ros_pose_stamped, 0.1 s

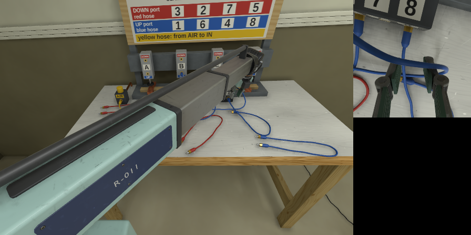R 810 -515 86, 29 7 -96, 26 -97 0, 32. Base. Camera 27 -236 563, 78 4 -62, 2 -100 -5
pose: {position: {x: 0.8100, y: -0.5154, z: 0.0856}, orientation: {x: -0.980, y: -0.130, z: -0.148, w: 0.018}}
gripper: {position: 0.0317}
base: {forward: 0.0000, left: 0.0000, turn_left: 0.000}

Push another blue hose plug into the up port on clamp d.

pose: {position: {x: 0.7844, y: -0.5422, z: 0.0903}, orientation: {x: -0.955, y: -0.268, z: -0.126, w: 0.034}}
base: {forward: 0.0002, left: 0.0000, turn_left: 0.000}
